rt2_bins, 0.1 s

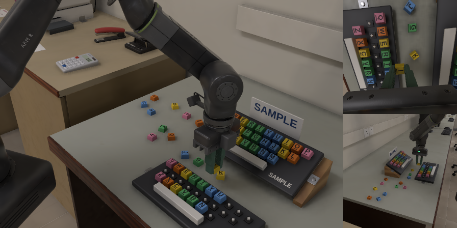R 306 -492 73, 1 1 -100, 89 -45 0, 20. Base. Camera -381 -640 654, 79 30 -53, 35 -94 0

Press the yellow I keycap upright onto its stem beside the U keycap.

0 115 117 125 128 128 128 254 128 128 128
